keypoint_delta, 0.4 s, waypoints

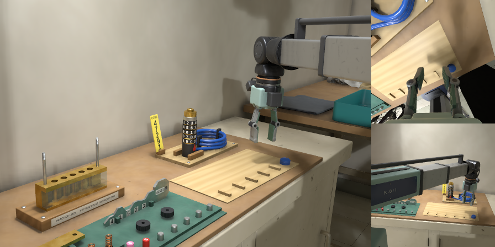R 220 335 1113, 0 100 0, 94 1 35, 42. Base. Camera 412, 1 27 96, 100 -4 0

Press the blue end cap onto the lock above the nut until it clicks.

R565536495510501485493500517
